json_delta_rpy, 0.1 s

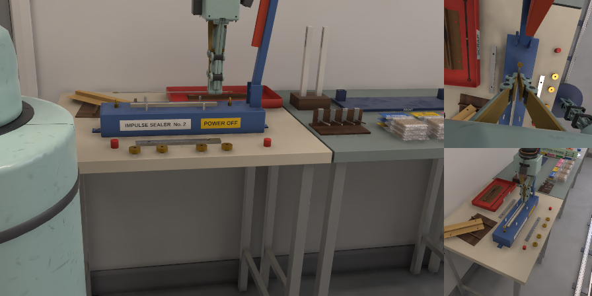R 652 -430 116, 0 0 -100, -100 -1 0, 4. Base. Camera -530 -194 408, 91 -20 -36, -20 -98 4

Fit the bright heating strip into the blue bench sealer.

{"arm": {"position": {"x": 0.9, "y": 0.6, "z": -3.1}, "grip": 0.00}}
